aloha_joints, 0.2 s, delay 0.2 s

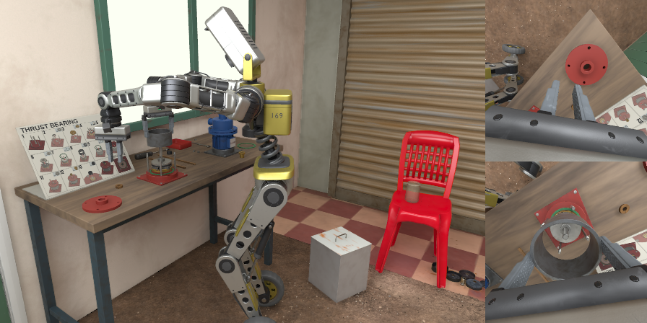R joints 97 10 -89 85 -83 93 -61, 440 16 204, 0 0 -100, 71 71 0, 107. L joints 115 50 -122 83 -72 80 -63, 500 330 182, 0 0 -100, 100 1 0, 24. Torso joints 403. Base. Camera -91 1579 591, 10 -95 -31, -99 -11 0
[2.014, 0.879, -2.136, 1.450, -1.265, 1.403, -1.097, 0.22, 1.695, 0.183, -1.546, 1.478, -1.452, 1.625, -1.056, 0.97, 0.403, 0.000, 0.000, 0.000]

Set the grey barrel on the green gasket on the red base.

[2.014, 0.881, -2.137, 1.452, -1.266, 1.403, -1.097, 0.22, 1.660, 0.186, -1.574, 1.505, -1.491, 1.588, -1.037, 0.85, 0.403, 0.000, 0.000, 0.000]
